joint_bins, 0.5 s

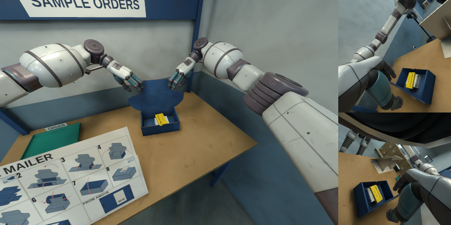R joints 114 15 -71 41 127 -103 -112, 860 -10 247, 2 37 -93, -78 59 22, 64, tips 21 16 153, 30 100 155, 6 101 155. L joints 115 51 -80 77 135 -78 -95, 797 236 250, 20 -31 -93, 40 89 -21, 64, tips 21 -16 153, 30 -101 155, 6 -101 155. Torso joints 425. Base. Head 3 40. Camera 226 4 567, 76 4 -64, 5 -100 0

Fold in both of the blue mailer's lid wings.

114 131 130 134 120 138 123 138 128 128 128 128 128 128 128 128 128 114 129 127 129 124 138 118 138 128 128 128 128 128 128 128 129 128 128 128 128 128 128 128
